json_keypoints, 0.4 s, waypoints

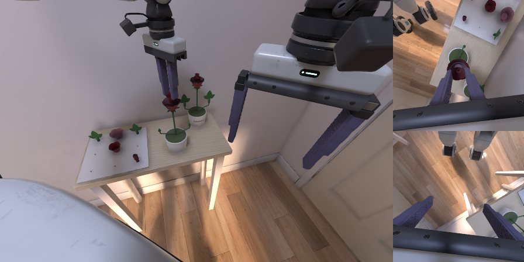R 372 0 300, 0 0 -100, 0 100 0, 128. L 508 322 264, 0 0 -100, 26 96 0, 32. Base. Camera 144 37 521, 64 33 -69, 45 -89 0
{"right": {"points": [372.4, 0.0, 420.3, 372.4, -73.9, 300.3, 372.5, 74.1, 300.4]}, "left": {"points": [507.8, 322.3, 383.9, 514.9, 347.0, 263.9, 501.3, 297.3, 263.9]}, "base": [0.0, 0.0, 0.000]}

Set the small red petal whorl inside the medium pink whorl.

{"right": {"points": [372.3, -0.1, 420.4, 372.3, -74.0, 300.3, 372.3, 74.0, 300.5]}, "left": {"points": [507.3, 321.6, 372.2, 513.6, 343.4, 252.2, 501.7, 299.8, 252.2]}}
